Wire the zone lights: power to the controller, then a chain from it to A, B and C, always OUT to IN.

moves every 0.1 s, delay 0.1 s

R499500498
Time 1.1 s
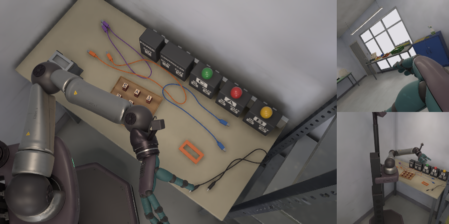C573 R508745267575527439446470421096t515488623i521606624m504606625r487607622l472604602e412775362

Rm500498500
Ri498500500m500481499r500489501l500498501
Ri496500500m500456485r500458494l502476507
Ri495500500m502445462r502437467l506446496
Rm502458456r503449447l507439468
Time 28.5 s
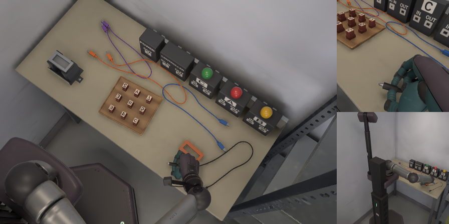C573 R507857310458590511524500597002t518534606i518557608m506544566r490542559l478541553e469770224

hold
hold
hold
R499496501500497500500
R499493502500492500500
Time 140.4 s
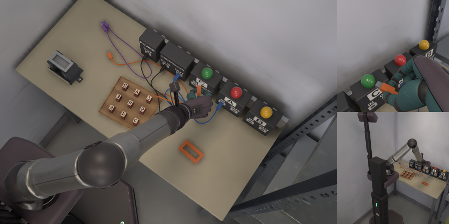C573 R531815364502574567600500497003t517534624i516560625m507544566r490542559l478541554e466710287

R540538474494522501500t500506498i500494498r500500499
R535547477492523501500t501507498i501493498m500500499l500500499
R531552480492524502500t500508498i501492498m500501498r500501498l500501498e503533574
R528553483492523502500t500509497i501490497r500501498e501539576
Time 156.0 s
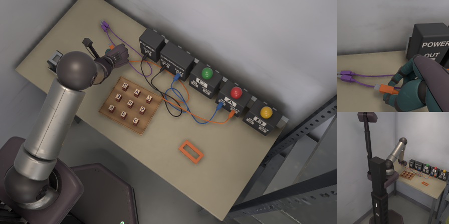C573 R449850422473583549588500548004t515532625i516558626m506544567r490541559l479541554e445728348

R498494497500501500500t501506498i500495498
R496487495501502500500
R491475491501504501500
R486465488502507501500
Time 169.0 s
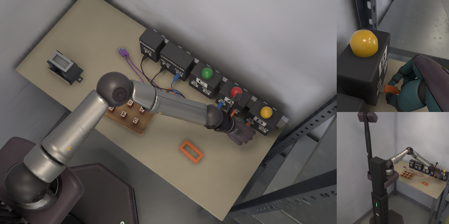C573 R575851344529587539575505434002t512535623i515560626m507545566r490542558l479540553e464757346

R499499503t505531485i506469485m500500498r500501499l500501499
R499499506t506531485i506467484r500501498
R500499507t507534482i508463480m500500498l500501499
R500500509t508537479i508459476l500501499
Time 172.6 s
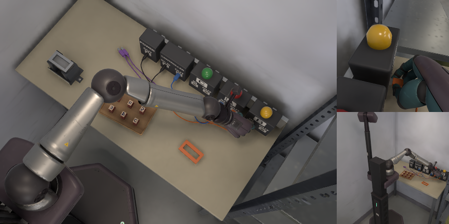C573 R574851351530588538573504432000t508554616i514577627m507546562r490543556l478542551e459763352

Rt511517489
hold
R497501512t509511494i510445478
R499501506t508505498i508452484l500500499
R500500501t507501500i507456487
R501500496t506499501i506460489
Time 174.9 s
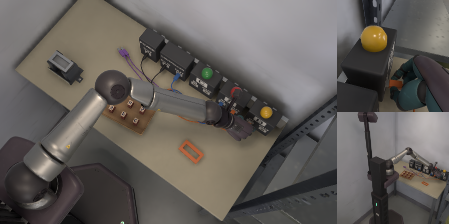C573 R574851348529587539575505434000t510548619i514574627m507546562r490544556l478542551e463759348

R500500488t501508496i500499500
R500500488t501509495
R500499488t501511494i500501500
R501499489t505492504i502486498m499498512r500497510l501497508
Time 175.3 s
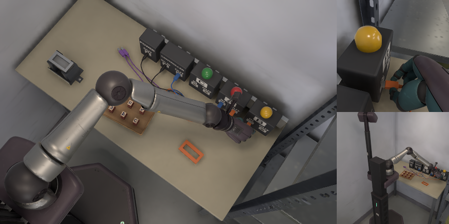C573 R574852346529587540575505434000t510546619i514573627m507546562r490544556l478542551e464757347

Rt505489505
Rt504490504i502488499l501498507
Rt502501500i501495498m500500502
Rt501509497i501495498m500500498r500500498l501500499
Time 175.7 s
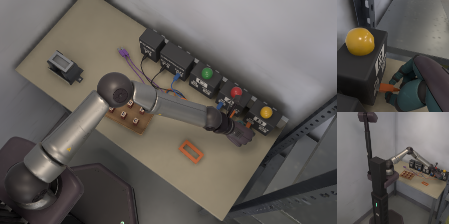C573 R575851343529587539575505434004t514534624i516562626m506543574r490540565l478539559e465756345

Rt500508498i500497499m500500497r500500497l501500497
Rt500506498i500498499m500500497
Rm500500497r500500497l500500497
Rm500500497r500500497
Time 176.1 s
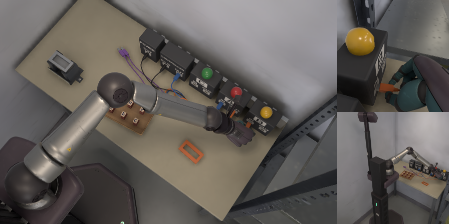C573 R575852343529587539575505434002t514536623i516562626m506544571r490540563l479539557e465756345

Rm500500497l500501498
hold
Rt501504499m500500498r500501499
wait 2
R498499500t501510497i501493499
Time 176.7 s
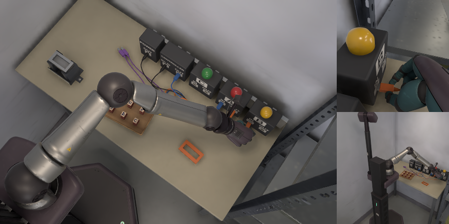C573 R574852343529587539575505434002t514536623i516563625m506544567r490541560l479540554e465756345

R497498502t502518493i502488497r499501499l500501499
R495498503t502522491i502485495m500501498r499501498l500501498
R495498505i502483494r500501497
R496498506m500500497l500501498
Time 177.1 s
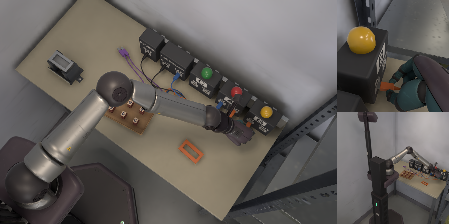C573 R574851344529587539575505434000t514540622i515564626m506544566r490542559l478541553e464756346

R498498508t502518492i503481494m500500498r500501498
R499498508t502522490i504476492
R499499509t503525487i505472489
Rt504528485i506467486
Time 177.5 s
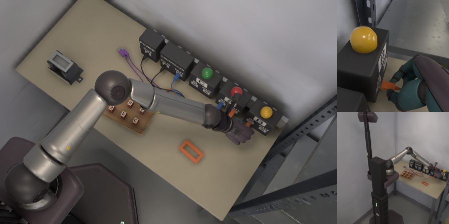C573 R573851345529588539574505433000t513542622i515565626m506545563r490543556l478542551e463756347

Rt505531482i507463482
Rt506533479i507459479
Rt507534478i508458477
Rm500501499l500500499
hold
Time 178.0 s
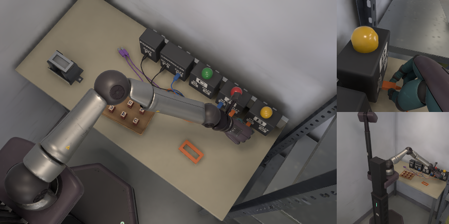C573 R573851345529588538574505433000t512544621i515566626m506545563r490543556l478542551e462757348

R499499507
R499499508
R499499509
R499499511
R500499513
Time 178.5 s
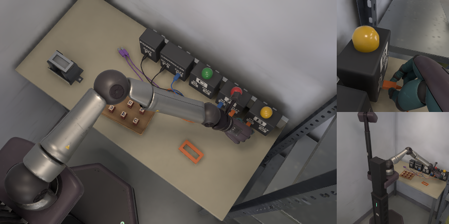C573 R573851345529588538574505433000t511545620i515567626m506546562r490543556l478542551e462758348

R500499515
R500499516t509530481i509454477
R500498515
R500498514t510528482i509452475
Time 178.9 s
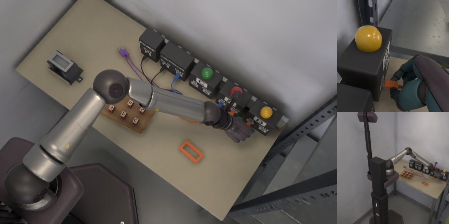C573 R573851347529588538573505432000t509547619i514569626m506546562r490543556l478542551e461759349

R501499513t511526484i510452475
hold
hold
hold
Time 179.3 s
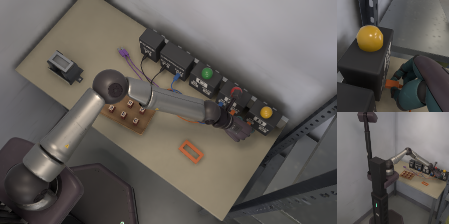C573 R573851347529588538573505432000t509548619i514570626m506546562r490543556l478542551e461760350

R500498513
R500498515
R500499516
R500499517
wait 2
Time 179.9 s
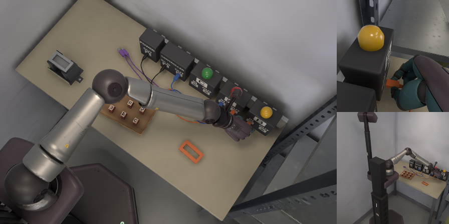C573 R573851348529588538573505432000t508549618i514571626m506546562r490543556l478542551e460761350

hold
R501498516
R501499517
R501499518
R501499518
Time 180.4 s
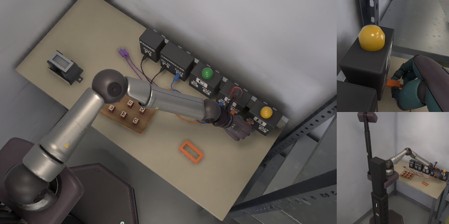C573 R573851348529588538573505432000t508550618i514572626m506546562r490543556l478542551e460761351

R501498518
hold
hold
Rt512523486
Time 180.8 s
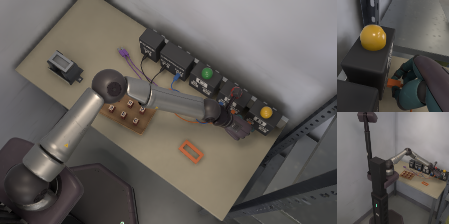C573 R573851348529588537573505432000t507551618i514573626m506546562r490543556l478542551e460762351

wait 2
R501499517
R501499518
R501499519
R501499520
hold
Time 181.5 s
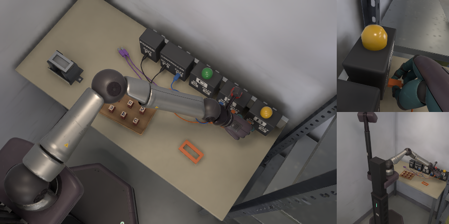C573 R574851349529588537573505431000t507551617i514574626m506546562r490543556l478542551e460762351

hold
hold
hold
R500499510t511515492i509453481
R501499504t510508497i507459487r500501499
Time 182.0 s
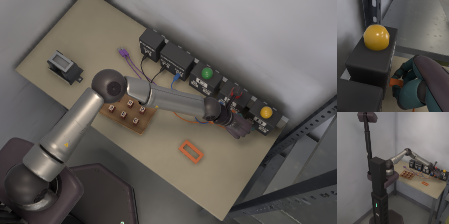C573 R574851350530588537573505432000t507552617i514575626m506546562r490543556l478542551e460763351

R501499498t509504499i506464490
R501499495t507503499i504475494
R499500497t501504498i500494498r500499500
R499499499t498504497i499506499
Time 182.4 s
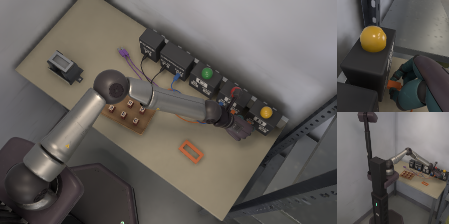C573 R574851348529588539574505433000t510546620i515569626m506546562r490544555l478542550e461760349

Ri499505500
Rt499504498
Rt507487506i501496500m500498512r500498510l501497509
Rt508490505i502492498m500498511r500498509l501497508
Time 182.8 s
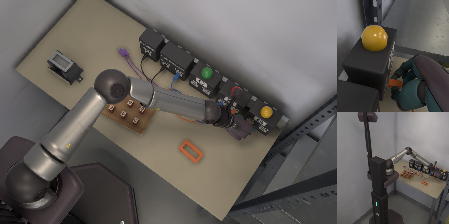C573 R574851349529587539575505434000t507548618i514575626m506545563r490542556l478542551e462759349

Rt507492503i502487498m500499506r500499505l501499504
Rt502489502i500491500m500500502r500500502l500500502
R499500498i500492500m500500502r500500502l500500502
R499500497i500493500l500500502
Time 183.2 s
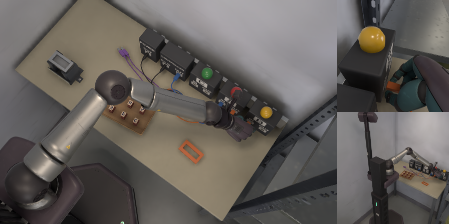C573 R575851347529587539575505434006t515534624i515568626m507543572r490541564l479539558e463758348

R499500494
R499500493
R498499492i500495499
R499499492
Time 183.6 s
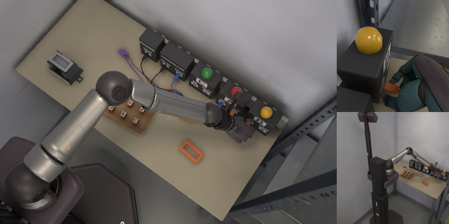C573 R575851346529587539575505434009t515529624i515564626m507543574r490541566l478539559e463758347

R499499492i500497499
R499499493
Ri500501499
Ri499503500
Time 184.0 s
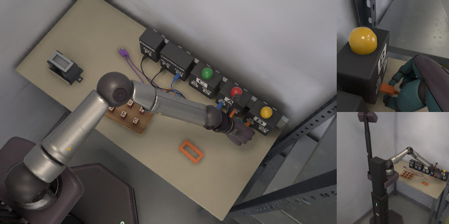C573 R574851344529587539575505434008t515529624i516561625m506543574r490541566l478539559e464756346

R500499498i499504501
Rt500505500i500498501
hold
Rt500506500i501494500
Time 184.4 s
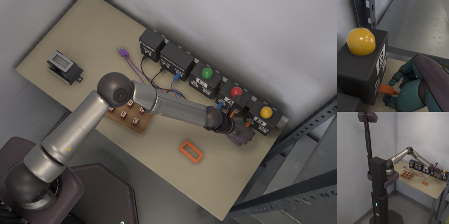C573 R574851343529587539575505434007t515531625i515562626m506543574r490541566l478539559e465756345

Ri501494500
Rt501503499i501496499
Rt501507497i501493497m500500498r500500499l500500499
Rt502512496i502489496m500500497r500500497l501500497
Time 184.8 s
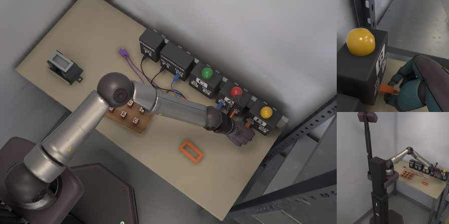C573 R575851343529587539575505434004t515533625i516559626m506543574r490541566l478539559e465756345

Ri502489496m500500497
Rm500500497r500500497
Rt501512497m500500497r500500497l501500498
Ri501489496m500500497l500500498
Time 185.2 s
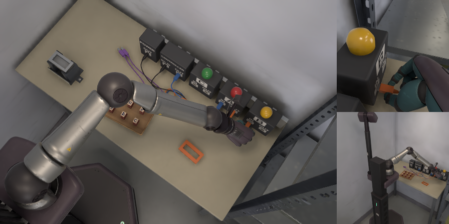C573 R575851343529587539575505434003t515534624i517559625m507544570r490541562l479539556e465756345

Rm500500497r500500497l500500498
Rm500500497r500500497l500500498
hold
Rt502511496m500500497r500501497l500501498
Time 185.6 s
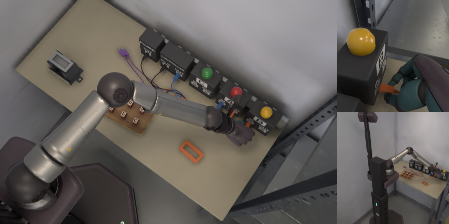C573 R575851343529587539575505434003t514534624i516559625m507544566r490540559l479539553e465756345

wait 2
R498499501t503522492i504479491m500501499r499502500l500501500
R498499502t505535483i507467482m500501500
R498498505t507541477i508461475m500501500l500501500
R499498507i507460475m500500499r500500499
